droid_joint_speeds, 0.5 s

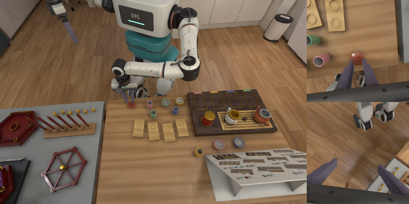R joints 131 73 -98 120 -63 111 -98, 325 -326 301, 0 0 -100, 51 86 0, 128. L joints 84 27 -94 102 -96 85 106, 432 86 55, 0 1 -100, 52 -86 -1, 28. Torso joints 310. Base. Camera 793 468 783, -47 -29 -83, -48 88 -3

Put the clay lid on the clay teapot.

[0.00, 0.00, 0.00, 0.00, 0.00, 0.00, 0.00, 0.00, -0.03, 0.01, -0.02, -0.02, -0.03, -0.03, -0.03, 0.78, 0.000, 0.000, 0.000, 0.000]
